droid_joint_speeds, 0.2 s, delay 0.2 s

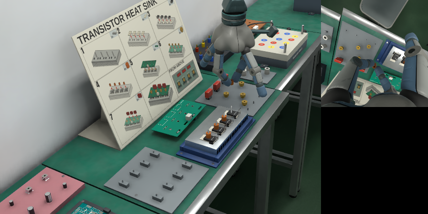R joints 41 -84 9 107 2 63 -34, 448 127 101, 2 -1 -100, 25 97 0, 8, tips 0 -13 157, 108 0 150, 0 13 157, -111 0 149. Torso joints 490. Camera -91 1048 659, 56 -65 -51, -78 -62 -6

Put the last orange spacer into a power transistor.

[-0.19, -0.09, 0.09, 0.01, -0.05, -0.08, 0.32, 1.00, 0.000, 0.000, 0.000, 0.000, 0.000, 0.000, 0.000, 0.000, 0.000, 0.013, 0.000, 0.009, 0.000]
